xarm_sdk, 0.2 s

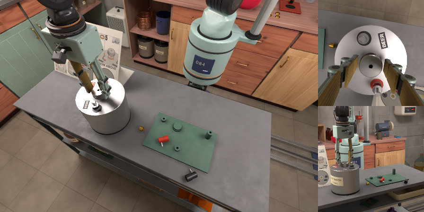R 689 -320 210, 0 0 -100, 2 -100 0, 65. Camera 960 50 671, -53 -22 -82, -40 92 1
arm.set_servo_cartesian([689.1, -320.3, 210.0, -180.0, -0.2, 1.3])
arm.set_gripper_position(313)

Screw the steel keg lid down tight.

arm.set_servo_cartesian([685.7, -320.6, 210.0, -180.0, -0.2, 0.0])
